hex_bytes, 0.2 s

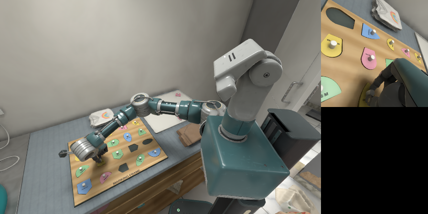R -321 701 463, 8 100 -5, -13 6 99, 2, tips 16 34 125, 16 57 126, 6 45 64, -10 42 58, -22 42 52. Base. Camera 735, 1 60 80, 100 -2 0

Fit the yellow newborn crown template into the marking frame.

8077E1816770841807FFF800800800800800800800800800800800800800800800800800800
